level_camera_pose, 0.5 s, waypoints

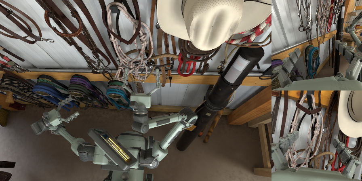R -68 663 360, 8 -41 91, 100 0 -9, 116. L -504 973 311, 83 7 55, 55 -24 -80, 116. Camera 2098, -13 92 36, 99 14 0
R483666340508459591600500491116 L374743328583507555555476420116

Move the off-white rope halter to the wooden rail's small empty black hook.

R484658367509460591600500491104
